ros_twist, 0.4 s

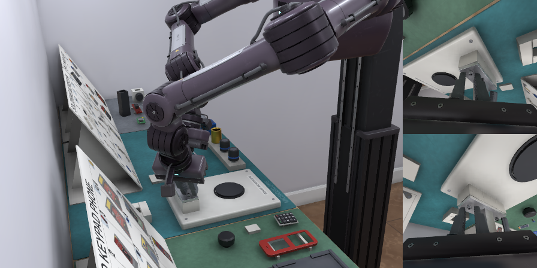R 451 11 74, 36 33 -87, -68 73 0, 16. L 448 93 73, -29 -41 -86, 82 -58 0, 16. Base. Camera 686 957 595, -28 -88 -39, -95 32 -4

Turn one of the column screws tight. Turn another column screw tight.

right_twist: {linear: {x: -0.004, y: 0.002, z: -0.002}, angular: {x: 0.00, y: -0.01, z: 2.10}}
right_gripper: {position: 0.016}
left_twist: {linear: {x: 0.004, y: 0.000, z: 0.000}, angular: {x: 0.00, y: 0.00, z: 2.11}}
left_gripper: {position: 0.016}
cmd_vel: {linear: {x: 0.000, y: 0.000}, angular: {z: 0.000}}
